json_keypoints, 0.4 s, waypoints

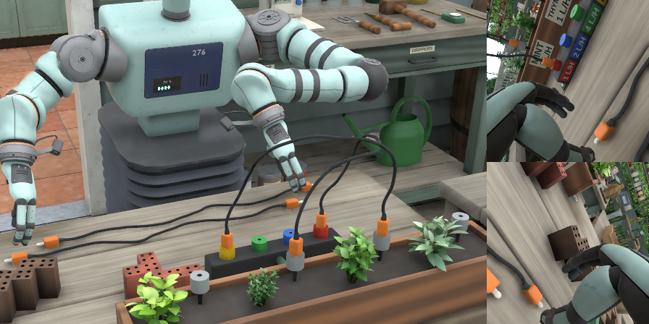R 521 -431 65, 2 -28 -96, 100 3 1, 52, tips 13 7 105, 20 72 106, 6 72 106. L 517 94 65, 2 33 -94, -100 3 -1, 52, tips 13 -7 104, 20 -72 106, 6 -72 105. Camera 1627 -474 684, -84 35 -42, 38 92 1
{"right": {"points": [518.9, -397.7, 180.5, 484.7, -432.5, 65.0, 557.0, -430.2, 65.6], "thumb": [12.9, 6.9, 104.7], "index": [20.2, 71.9, 105.5], "middle": [5.9, 71.8, 105.6]}, "left": {"points": [515.4, 53.8, 178.6, 481.4, 94.8, 65.2, 553.1, 92.7, 65.7], "thumb": [12.7, -7.2, 104.2], "index": [20.4, -71.6, 105.8], "middle": [5.5, -71.6, 105.2]}}

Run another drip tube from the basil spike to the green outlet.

{"right": {"points": [519.0, -395.5, 174.5, 484.1, -432.3, 59.8, 556.9, -429.7, 60.0], "thumb": [13.5, 6.5, 104.8], "index": [20.3, 72.0, 105.6], "middle": [5.9, 72.0, 105.6]}, "left": {"points": [516.0, 52.9, 171.8, 480.6, 95.0, 59.2, 552.8, 92.6, 58.8], "thumb": [12.8, -6.8, 104.6], "middle": [5.5, -71.5, 105.2]}}
